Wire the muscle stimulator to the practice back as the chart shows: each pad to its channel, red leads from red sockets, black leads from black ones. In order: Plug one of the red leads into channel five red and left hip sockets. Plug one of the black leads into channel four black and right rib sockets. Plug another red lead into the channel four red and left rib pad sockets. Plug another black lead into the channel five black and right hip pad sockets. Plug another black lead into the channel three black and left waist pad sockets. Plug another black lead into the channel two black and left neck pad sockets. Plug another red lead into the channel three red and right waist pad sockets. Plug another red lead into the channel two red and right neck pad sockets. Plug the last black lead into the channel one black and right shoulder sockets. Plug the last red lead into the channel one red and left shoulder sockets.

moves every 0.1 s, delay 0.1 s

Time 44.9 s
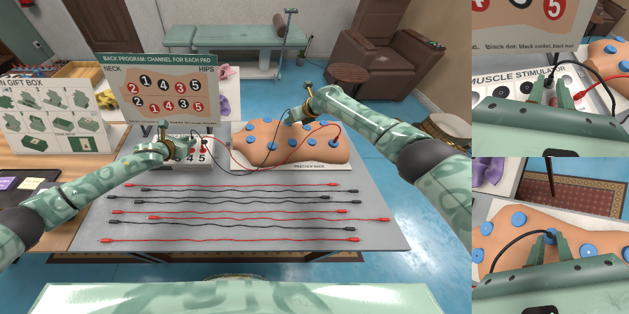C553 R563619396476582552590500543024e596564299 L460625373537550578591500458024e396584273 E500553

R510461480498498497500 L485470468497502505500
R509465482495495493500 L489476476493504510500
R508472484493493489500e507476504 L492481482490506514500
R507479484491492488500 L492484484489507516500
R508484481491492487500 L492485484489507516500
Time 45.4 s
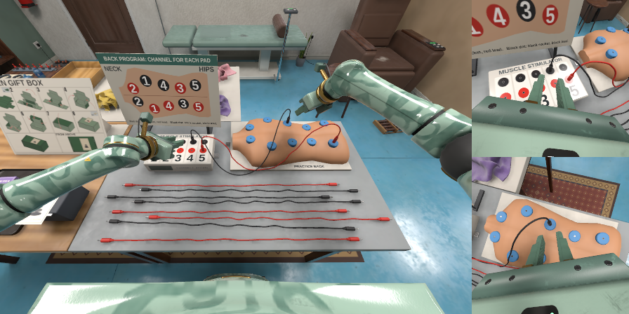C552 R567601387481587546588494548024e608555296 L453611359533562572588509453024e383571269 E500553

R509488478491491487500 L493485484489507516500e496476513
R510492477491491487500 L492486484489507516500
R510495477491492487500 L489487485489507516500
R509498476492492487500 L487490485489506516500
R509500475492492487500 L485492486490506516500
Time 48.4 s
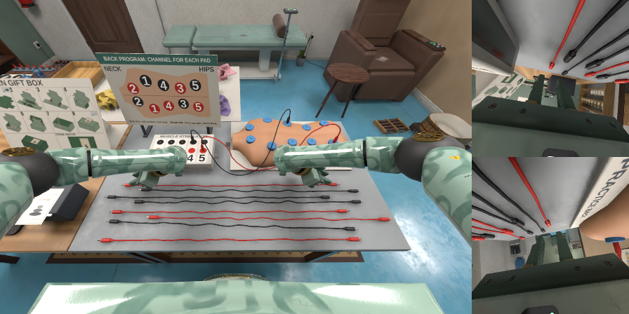C552 R588635333582557500500500600024e593563301 L412635332418558500500500400024e406567296 E500553

hold
hold
hold
R510504499500500500497 L490503499500501500497
R520508498 L481507500
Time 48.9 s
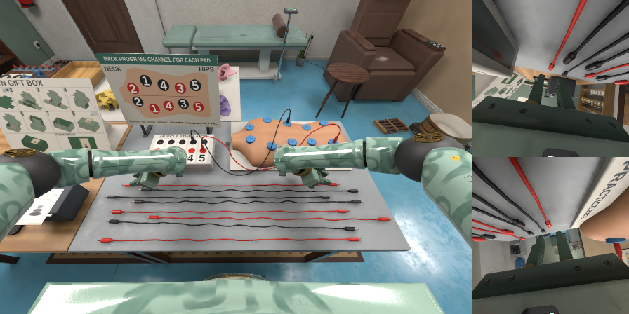C552 R588635333582557500500500600024e593563301 L412635332418558500500500400024e406567295 E500553

R522513498 L479512500
R518515499 L483515499
R511514499 L490514499
R503510499 L497510500
R500507499 L500507500
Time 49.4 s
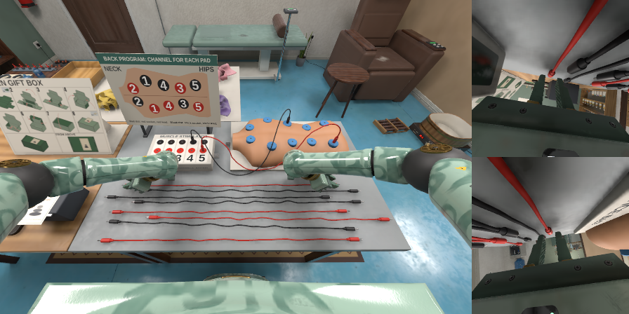C552 R598642332582557499500501600021e598567297 L404642332418558500499499400021e403570291 E500553

R499505500 L501505499
R500503500
L500501500
hold
R500502500500499500479 L500500500500500500479
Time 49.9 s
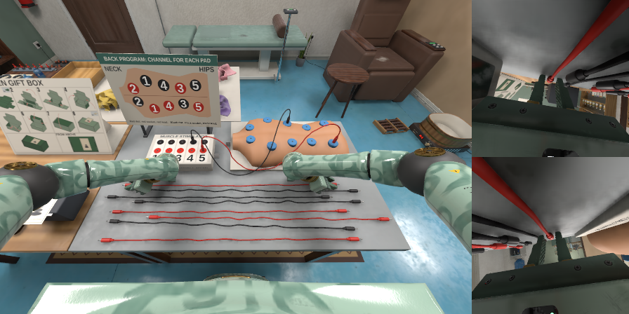C552 R598644332582557500500500600021e597568297 L404644332418558501499500400021e404572292 E500553

hold
R500501499500500501500
hold
hold
hold
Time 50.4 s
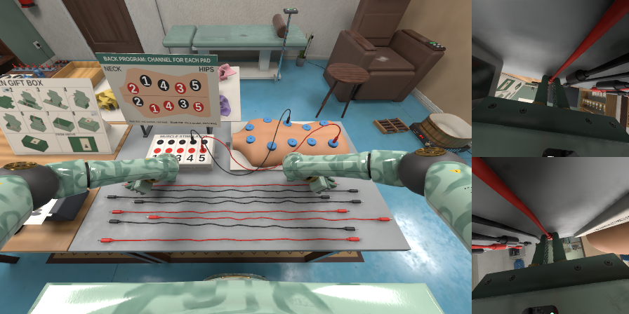C552 R598644332582557501500500600010e597568297 L404644332418557501499500400011e404572291 E500553

R497491501500501501500 L504490502500500499500
R495480504501502503500 L509480505501499498500
R494469507504504507500 L512470507504495494500
R492465508507507511500 L514465508507492489500
R493464509508509512500 L513464509508491487500
R494466509508509513500 L512466509509491487500
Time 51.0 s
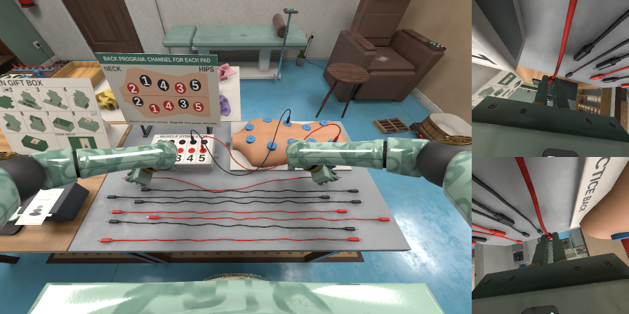C552 R595632335576565500506494600010e602560298 L408632334424565500505506400011e400565293 E500553

R494467508508509514500 L512467509509491486500
R494467507508509514500 L513468509508491486500
R494468508508509513500 L515469509508491486500
R493469509508509513500 L516470510509491487500
R492469510508509513500 L517472511509491486500
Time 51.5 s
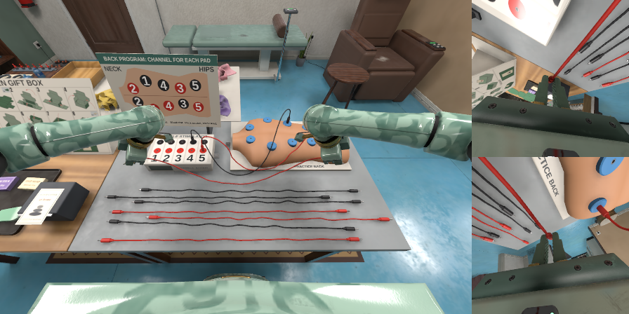C552 R591614340557582500525482595010e612548295 L416615339443582501524518405011e394553292 E500553

R491470511508509513500 L519474511508491486500
R489471512509509514500 L520477512508491486500
R488473513509509514500 L522479513509491486500
R486476515508508514500 L523483513509491487500
R485479516508508514500 L524485513509491487500
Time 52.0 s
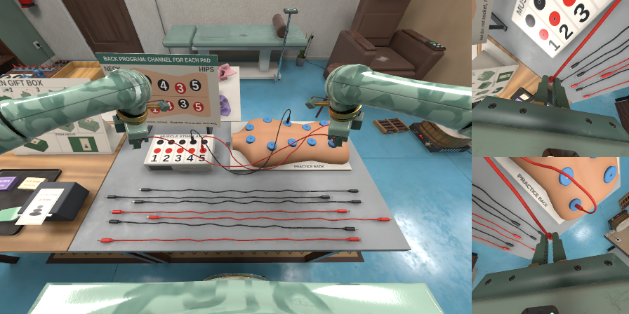C552 R585597347532594508548476585010e617539291 L428600346468594508547524415011e393546293 E500553

R484483518509509513500 L525488514509491486500
R482486519509509513500 L527491514509491486500
R480490519509508514500 L527495514509492486500
R480494519509509514500 L527497514509492486500
R480498519509509514500 L526498514509491486500
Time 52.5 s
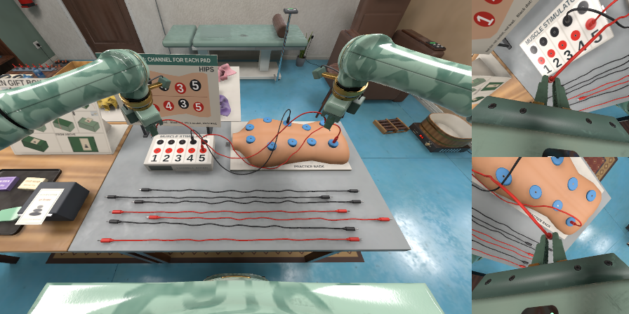C552 R576590356512597519564478573010e617539292 L441595353488597519565522427011e394547294 E500553

R480500520509508514500 L525499514509491486500e504514500
R480504519509508514500 L526503513509492486500
R481508517509508514500 L525507512510492487500
R484515515509509514500 L523513510510491487500
R487521512509509514500 L519519508509491486500
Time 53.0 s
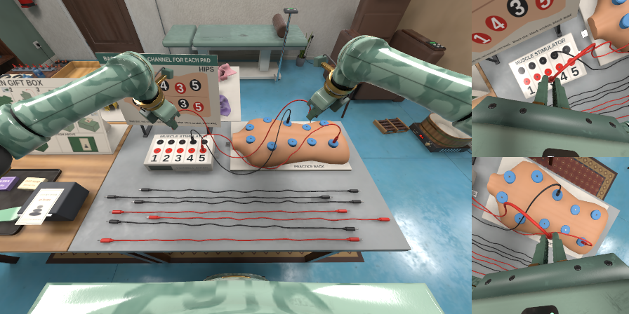C552 R566591367492594534580486558010e616544292 L455596361508594534580514442011e397554294 E500553

R492526507510509514500 L513526505509492486500
R496530503509508513500 L507531502509492487500
R499532500507506510500 L503533500508494490500
R501532498505504507500 L500533498505496494500
R500527498 L499527498
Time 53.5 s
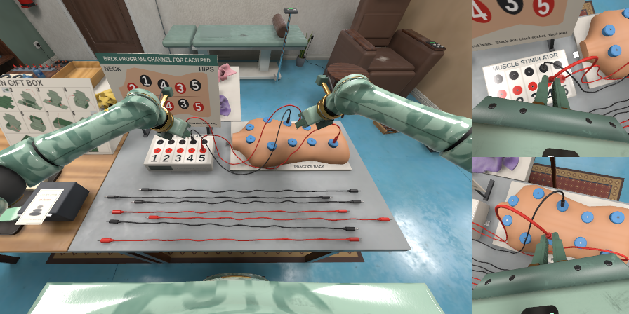C552 R562605371477584550590498544010e618556287 L461610364523584550590501456011e395567287 E500553

R500519498 L499519498
R500511499 L500511499
R500505499 L499506499
R500502499
L500501499
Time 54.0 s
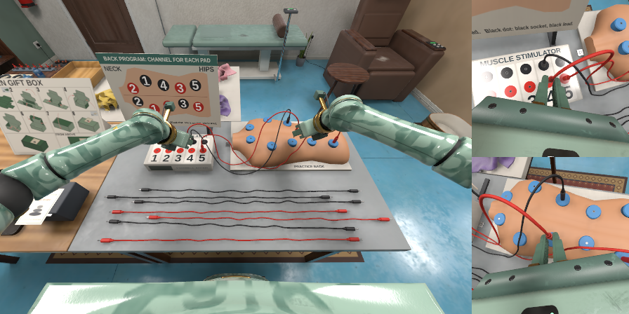C552 R562614371475582552590500543010e618561285 L461619364524582552591500458011e396571285 E500553

L500500499
hold
hold
R500503499 L500504499
R499507498 L500509498
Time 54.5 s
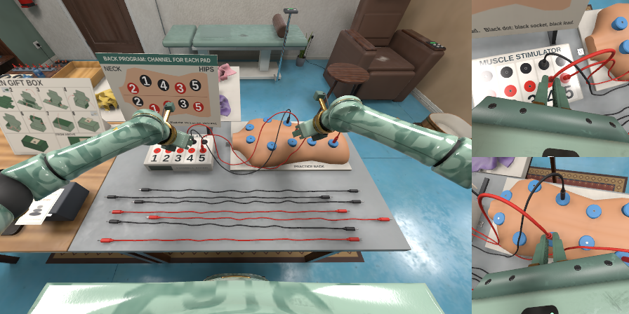C552 R562614371476582552590500543010e618561285 L461619364524582552591500458011e396571285 E500553

R499510498 L500511498
R500510499 L500510499
R500509500 L500510499
R500508499 L500509500
R500506499 L500505500
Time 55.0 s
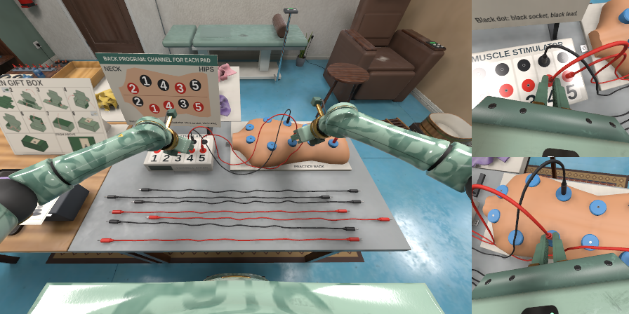C552 R562619370475582552590500543010e617563285 L461625364524582552591500458011e396574284 E500553

hold
hold
hold
R500509500 L500509499
R500515499 L500515499
R500514499 L500514499
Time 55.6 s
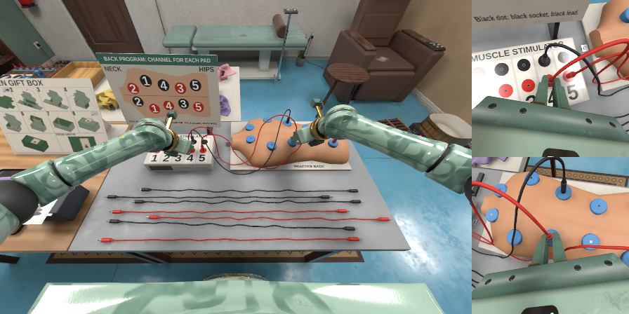C552 R562621370475582552590500543010e617564285 L461626364524582552591500458011e397575284 E500553

R499513500 L500513499
R499506500 L500507499
R500503500 L500503499
R500500500 L500500499
R500498499 L500498499499500500500
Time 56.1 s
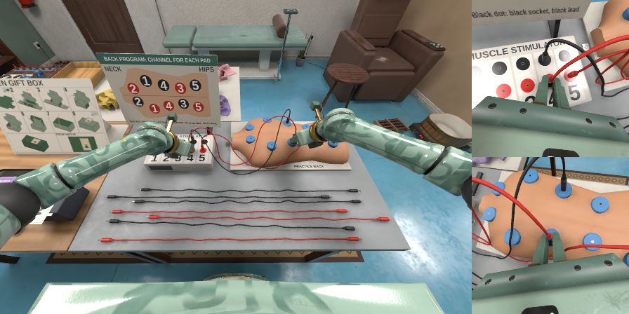C552 R562622370475581553590500543010e617565284 L460628364524581553591500458011e397575283 E500553

R500499499 L500499499
R500500499 L500500499
L500501499
hold
hold
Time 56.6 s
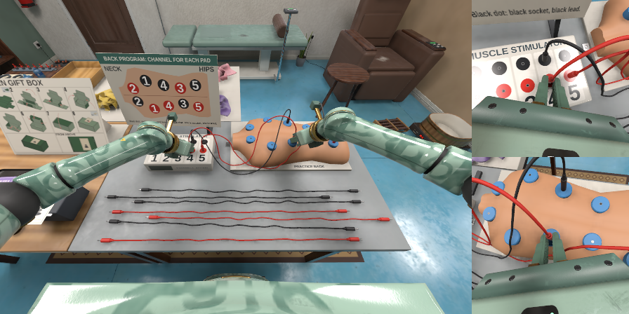C552 R562622370476582552590500543010e617565284 L461628364525582552591500458011e397575283 E500553

L500500500500500500500
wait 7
R500501499500500500514 L500500500500500500514
hold
hold
hold
R500496499 L499497498
R502487494 L497487493
